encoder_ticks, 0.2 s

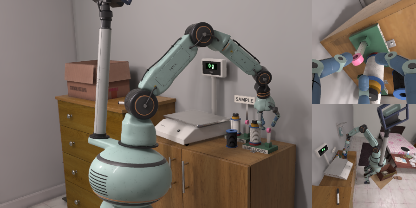R joints 25 32 90 23 39 -165, 551 -215 939, 28 7 -96, -54 84 -10, 40, tips 0 -29 147, 24 14 147, -24 14 147. Torso joints 263. Base. Camera -1002 -1201 1405, 65 74 -19, 75 -67 -4
2336,2412,3070,2310,2494,172,40,0,-29,147,24,14,147,-24,14,147,263,0,0,2048

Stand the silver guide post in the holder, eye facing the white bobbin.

2344,2368,3098,2292,2508,213,70,0,-43,146,37,21,146,-37,22,146,263,0,0,2048
